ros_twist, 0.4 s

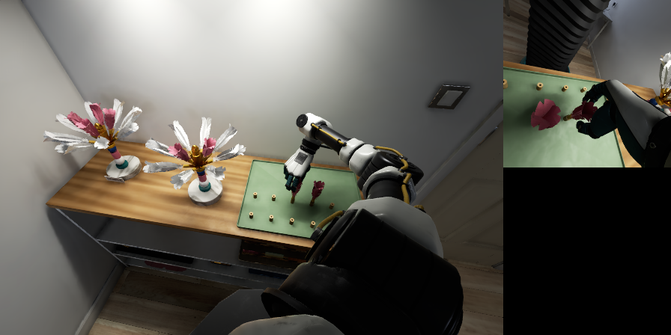R 282 -552 926, 0 0 -100, -2 100 0, 40, tips 15 19 124, 24 74 125, 6 74 125, -10 40 66, -22 39 59. Base. Head -46 46. Camera 47 -65 1552, 49 -50 -72, -72 -70 0

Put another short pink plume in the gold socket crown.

twist: {linear: {x: 0.000, y: 0.000, z: 0.000}, angular: {x: 0.00, y: 0.00, z: 0.00}}
gripper: {position: 0.029}
thumb: {thumb_x: 0.000, thumb_y: 0.016, thumb_z: 0.000}
index: {index_x: 0.000, index_y: -0.017, index_z: 0.000}
middle: {middle_x: -0.001, middle_y: -0.013, middle_z: 0.000}
ring: {ring_x: 0.000, ring_y: 0.000, ring_z: 0.000}
little: {little_x: 0.000, little_y: 0.000, little_z: 0.000}
cmd_vel: {linear: {x: 0.000, y: 0.000}, angular: {z: 0.000}}
head: {pan: 0.00, tilt: 0.00}
